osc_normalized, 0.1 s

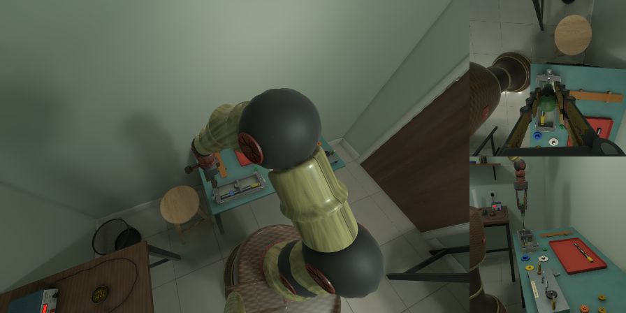R 429 236 970, -2 -1 -100, 95 31 -2, 31. Base. Camera 46 185 1745, 55 -8 -83, -15 -99 0

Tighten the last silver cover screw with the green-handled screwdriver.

[-0.009, -0.009, 0.000, 0.001, -0.001, 0.352, 0.98, 0.000, 0.000, 0.000]
